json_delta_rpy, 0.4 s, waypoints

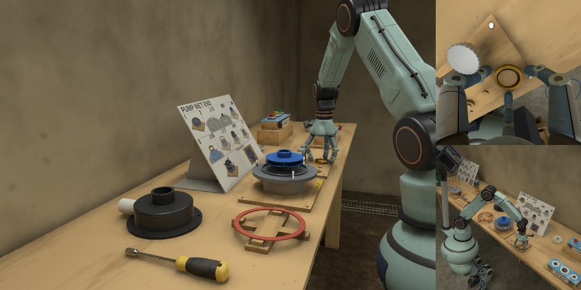R 244 -438 30, 1 0 -100, -93 -38 0, 64, tips 0 -40 147, 34 20 147, -34 20 147. Base. Camera 86 792 372, 42 -88 -23, -91 -42 -4

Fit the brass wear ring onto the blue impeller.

{"arm": {"position": {"x": -0.6, "y": -0.8, "z": -5.0}, "grip": 0.43, "thumb": {"thumb_x": 0.0, "thumb_y": 2.4, "thumb_z": 0.0}, "index": {"index_x": -2.0, "index_y": -1.5, "index_z": -0.1}, "middle": {"middle_x": 1.7, "middle_y": -1.2, "middle_z": -0.2}}, "base": {"forward": 0.0, "left": 0.1, "turn_left": 0.0}}
